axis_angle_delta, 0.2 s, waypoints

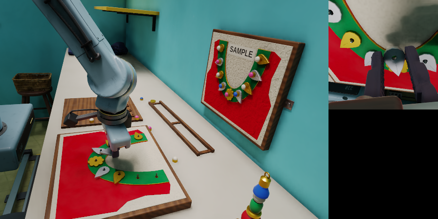R 434 -228 68, 0 19 -98, 11 -98 -19, 25. Base. Camera 371 -696 385, 36 84 -41, 93 -36 8

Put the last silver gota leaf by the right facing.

position: 1.0 -2.5 0.0; rotation: -0.01 -0.26 0.97 19.4; gripper: 1.6
